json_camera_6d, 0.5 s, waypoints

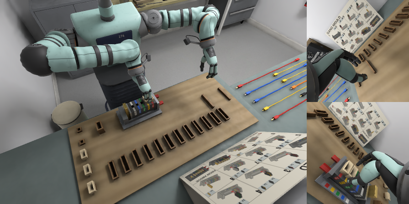R -33 -22 669, 1 59 81, 45 72 -53, 29, tips 13 10 105, 13 67 106, 5 37 54. L 239 -135 693, 0 59 81, -46 -72 52, 35, tips 12 -16 104, 18 -63 106, 4 -64 106. Camera 646, -1 -59 -81
{"right": {"position": [-0.033, -0.022, 0.669], "rotation": [0.891, -0.370, 0.264, 0.454, 0.718, -0.527], "gripper": 0.029, "thumb": [0.013, 0.010, 0.105], "index": [0.013, 0.067, 0.106], "middle": [0.005, 0.037, 0.054]}, "left": {"position": [0.239, -0.135, 0.693], "rotation": [-0.890, 0.369, -0.266, -0.455, -0.721, 0.522], "gripper": 0.035, "thumb": [0.012, -0.016, 0.104], "index": [0.018, -0.063, 0.106], "middle": [0.004, -0.064, 0.106]}}

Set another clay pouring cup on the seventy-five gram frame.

{"right": {"position": [-0.092, 0.004, 0.615], "rotation": [0.891, -0.369, 0.264, 0.454, 0.718, -0.528], "gripper": 0.036, "thumb": [0.013, 0.006, 0.105], "index": [0.013, 0.072, 0.106], "middle": [0.005, 0.037, 0.062]}, "left": {"position": [0.239, -0.135, 0.693], "rotation": [-0.890, 0.370, -0.265, -0.455, -0.721, 0.523], "gripper": 0.036, "thumb": [0.012, -0.016, 0.104], "index": [0.018, -0.063, 0.106], "middle": [0.004, -0.064, 0.106]}}
